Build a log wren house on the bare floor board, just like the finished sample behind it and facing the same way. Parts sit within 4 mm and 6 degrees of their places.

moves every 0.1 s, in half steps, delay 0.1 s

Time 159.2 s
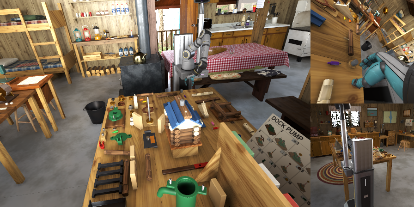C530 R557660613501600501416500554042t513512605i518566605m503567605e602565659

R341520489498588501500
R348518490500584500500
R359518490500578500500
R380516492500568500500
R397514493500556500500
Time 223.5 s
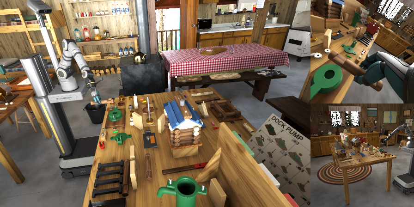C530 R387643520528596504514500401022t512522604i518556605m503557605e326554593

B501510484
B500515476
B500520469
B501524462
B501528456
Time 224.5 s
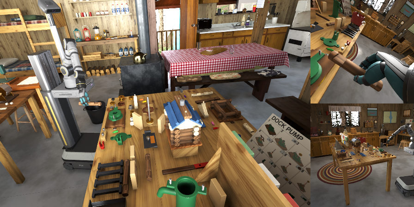C530 R361643519528596496486500401022t512522604i518556605m503557605e322554606

B504548423
B504551420
B504553417
B504554415
B504555412
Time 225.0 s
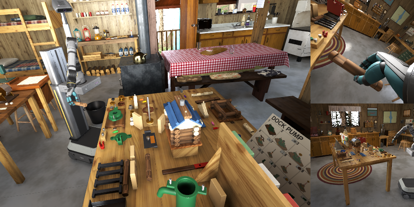C530 R335643525526596489459500409022t512522604i518556605m503557605e321554620

B504556411
B505557410
B505557410
B505557410
B505556411
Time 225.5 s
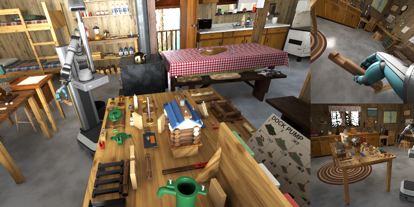C530 R308643540521596481433500426022t512522604i518556605m503557605e326554634

B504555412
B504554414
B504553417
B504550421
B503548424
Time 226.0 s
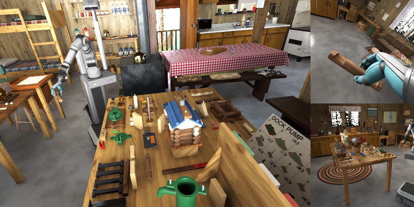C530 R288643564514596475412500452022t512522604i518556605m503557605e334554646

B503545428
B503542433
B502539439
B502536444
Rt500515496i500492498m500495499 B501532450
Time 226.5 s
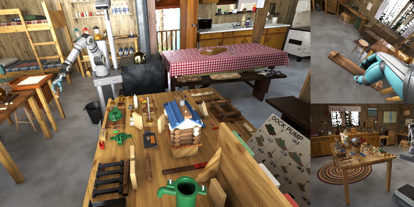C530 R279643582508596473404500472022t512522604i518556605m503557605e342554653

B501527456
B501523463
B501519470
B500515477
B500510484
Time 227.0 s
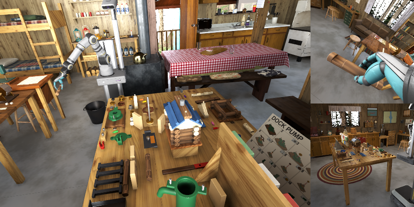C530 R275643594504596472401500485022t511522604i518556605m503557606e347554656

B500506491
hold
B500504500
Rt503515496i499491498 B500509501
B500515500
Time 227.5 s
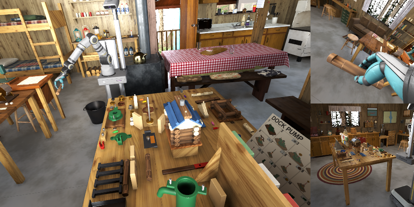C530 R275643597504596472401500487022t511522604i518556605m503557606e350554657

B500519500
B500524500
B500529500
B500534500
B500539500
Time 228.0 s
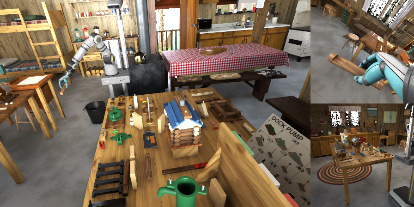C530 R287643598504596472401500487022t512522604i518556605m503557606e363554658

B500543500
B500547500
B500551501
B500555501
B500559500
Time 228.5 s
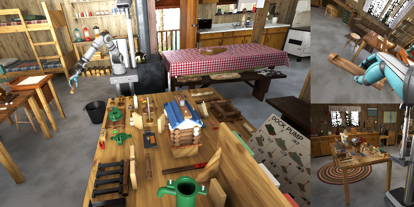C530 R314643601504596472401500487022t512522604i518556605m503557606e387554661

B500563500
B500566500
B500568500
B500570500
B500573501
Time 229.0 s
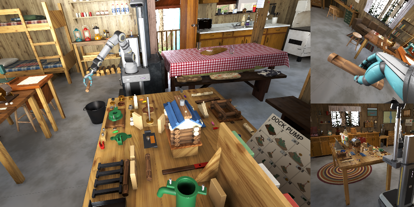C530 R344643605504596472401500487022t512522604i518556605m503557606e421554665

B500575501
B500577500
B500578500
B500579500
B500580500
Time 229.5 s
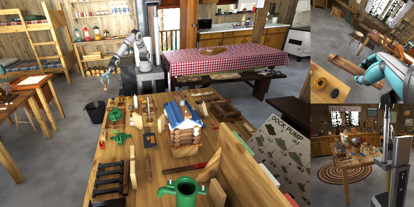C530 R386643610504596472401500487022t512522604i518556605m503557606e460554670

B500580500
B500580501
B500580501
B500580500
B500578500
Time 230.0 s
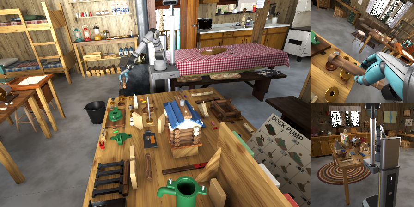C530 R423643614504596472401500487022t512522604i518556605m503557606e500554675

B500577500
Rt503514496 B500575501
B500574500
B500571500
B500569500
